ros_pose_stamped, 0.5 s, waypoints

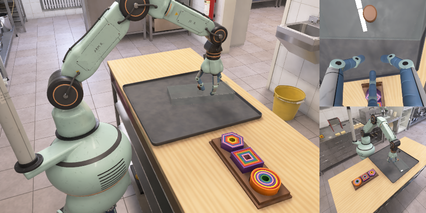R -286 -533 112, -1 1 -100, -91 -41 1, 44, tips 0 -30 146, 26 15 146, -26 15 147. Base. Camera -838 340 705, 58 -59 -56, -72 -70 -1
pose: {position: {x: -0.2857, y: -0.5329, z: 0.1117}, orientation: {x: 0.838, y: -0.545, z: -0.006, w: 0.001}}
gripper: {position: 0.0437}
thumb: {thumb_x: 0.0000, thumb_y: -0.0299, thumb_z: 0.1462}
index: {index_x: 0.0256, index_y: 0.0149, index_z: 0.1462}
middle: {middle_x: -0.0261, middle_y: 0.0149, middle_z: 0.1467}
base: {forward: 0.0000, left: 0.0000, turn_left: 0.000}

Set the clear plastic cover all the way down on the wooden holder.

pose: {position: {x: -0.1967, y: -0.5875, z: 0.1003}, orientation: {x: 0.834, y: -0.552, z: 0.002, w: -0.002}}
gripper: {position: 0.0441}
thumb: {thumb_x: 0.0000, thumb_y: -0.0301, thumb_z: 0.1463}
index: {index_x: 0.0259, index_y: 0.0152, index_z: 0.1463}
middle: {middle_x: -0.0257, middle_y: 0.0149, middle_z: 0.1462}
